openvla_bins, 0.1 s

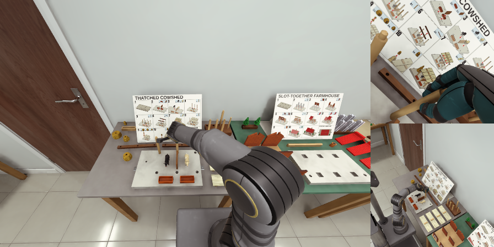R -44 89 677, 1 71 70, -2 -70 71, 5, tips 12 29 104, 19 49 105, 5 46 105. Base. Camera 662, 0 -74 -68

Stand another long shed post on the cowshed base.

128 129 129 129 129 129 0 128 128 128 128 128 128 128 128 128 128 128 128
